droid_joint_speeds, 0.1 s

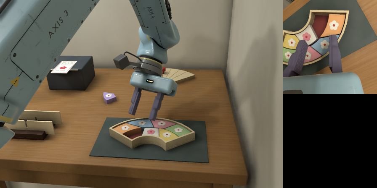R joints 31 49 15 92 -38 99 -22, 469 -161 55, -61 25 -75, 38 93 1, 42. Torso joints 514. Camera -90 -276 403, 87 15 -47, 15 -99 -5

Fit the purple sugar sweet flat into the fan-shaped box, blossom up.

[0.05, -0.09, -0.10, 0.04, 1.01, -0.54, 1.03, 0.42, 0.000]
